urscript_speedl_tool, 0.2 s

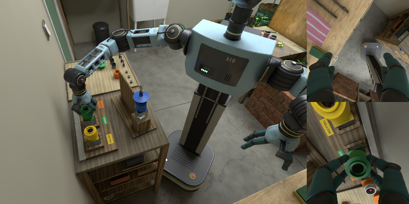R -307 743 605, 0 100 0, -100 0 -2, 38, tips 19 -27 130, 19 27 131, -19 27 131, -19 -27 131. L 412 555 294, 0 100 0, -84 0 54, 112, tips 19 66 131, 19 -66 131, -19 -66 131, -19 66 131. Base. Camera 1708, 4 74 68, 100 -5 0

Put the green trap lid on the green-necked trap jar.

speedl(in_tool([0.001, 0.004, 0.017, 0.00, 0.00, 0.00]), a=5) # right
rq_move(204) # right
set_thumb([0.000, 0.000, 0.000]) # right
set_index([0.000, -0.005, 0.000]) # right
set_middle([0.000, -0.005, 0.000]) # right
set_ring([0.000, 0.005, 0.000]) # right
speedl(in_tool([0.000, 0.000, 0.000, 0.00, 0.00, 0.00]), a=5) # left
rq_move(0) # left
set_thumb([0.000, 0.000, 0.000]) # left
set_index([0.000, 0.000, 0.000]) # left
set_middle([0.000, 0.000, 0.000]) # left
set_ring([0.000, 0.000, 0.000]) # left
set_base([0.000, 0.000, 0.00])
